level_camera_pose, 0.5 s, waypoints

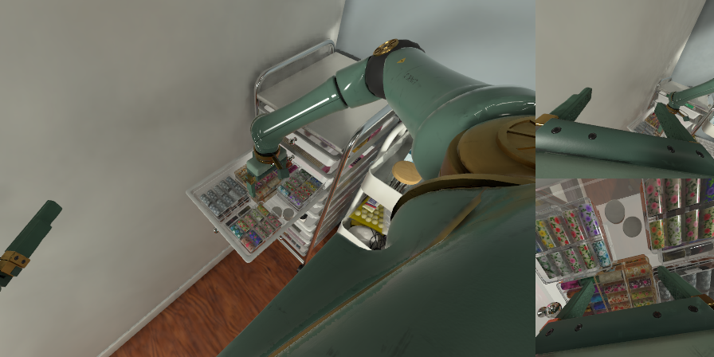R -2 613 447, 0 100 -1, -74 0 -68, 110. L -357 294 172, 11 6 99, 99 1 -11, 110. Camera 1335, 0 80 60, 100 0 0
R500653362500600499426500432110 L411573293511506599599501489110

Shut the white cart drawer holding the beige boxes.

R488646344503600500434502425110
